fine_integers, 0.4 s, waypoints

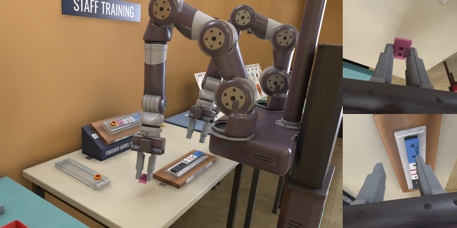R 283 -29 93, 1 34 -94, -100 1 -1, 50. L 270 306 64, -11 27 -96, -93 -36 0, 24. Base. Camera -216 936 500, 52 -81 -28, -82 -56 8
28313,-2859,9275,-20199,20373,3495,4953,27036,30648,6443,-24368,16725,3675,2370,0,0,0

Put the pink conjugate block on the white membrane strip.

41277,-13534,9987,-18855,21679,3185,4958,28164,15344,7439,-21424,20016,3079,1802,8,-2,0
